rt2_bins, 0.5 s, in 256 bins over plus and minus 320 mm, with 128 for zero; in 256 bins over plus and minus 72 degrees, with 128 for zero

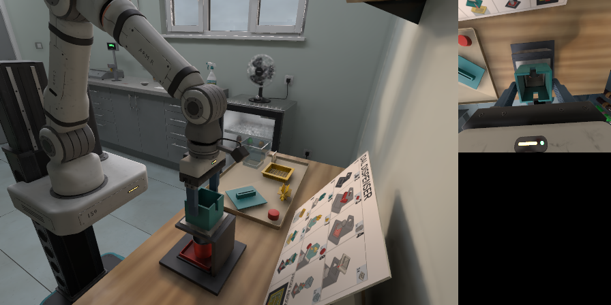R 545 15 998, -1 0 -100, 0 -100 0, 73. Base. Camera 791 -349 1322, -42 81 -42, 88 47 4

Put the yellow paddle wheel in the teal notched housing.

0 129 130 139 128 128 130 81 128 128 128
